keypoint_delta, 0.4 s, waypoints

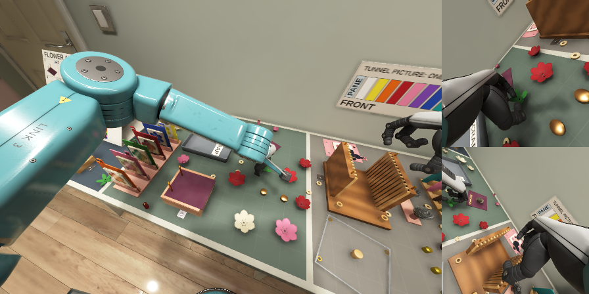R 396 266 232, 0 100 0, -3 0 100, 38, tips 15 11 114, 15 83 115, 6 44 74. L 135 430 315, 0 100 0, -53 0 -85, 6, tips 18 -31 106, 18 -61 107, 6 -43 70. Base. Head 11 46. Camera 448, 0 72 69, 100 0 0

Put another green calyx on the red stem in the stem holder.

R500500500500500495500500504t500500500i500500501m500500500 L500492500502500504498500496t500500500i500500500m500500502
